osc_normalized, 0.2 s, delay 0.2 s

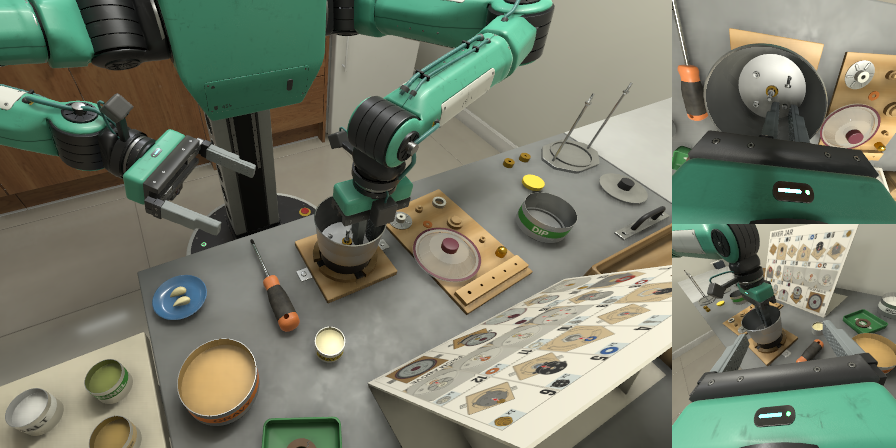R 507 -168 183, 63 73 -26, 76 -65 0, 110. L 580 24 75, 0 0 -100, 4 100 0, 15. Base. Camera 906 -230 550, -58 35 -74, 46 89 6

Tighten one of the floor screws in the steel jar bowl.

[0.000, 0.000, 0.000, 0.000, 0.000, 0.000, -1.00, 0.002, -0.001, 0.002, 0.006, -0.006, 0.662, 0.73, 0.000, 0.000, 0.000]
